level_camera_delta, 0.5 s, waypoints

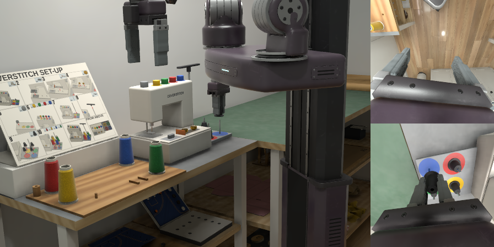R 127 417 2017, -1 100 -1, -62 -1 -79, 26. L -87 104 1091, 0 100 0, 63 0 -78, 94. Base. Camera 537, -1 23 97, 100 3 0

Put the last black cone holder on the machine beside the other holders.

R503509509501500499475 L500500499500500500500 B500500500
